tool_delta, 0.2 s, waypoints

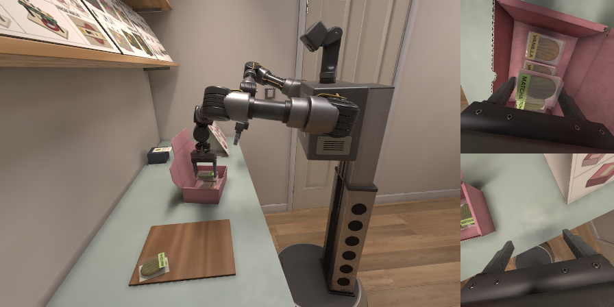R 21 391 1184, -25 97 5, 17 0 98, 99. L -140 469 914, 0 100 -1, -99 1 14, 81. Base. Camera 552, -2 37 93, 100 5 0

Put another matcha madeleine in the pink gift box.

R500500500 L500500526499500499494 B500500500
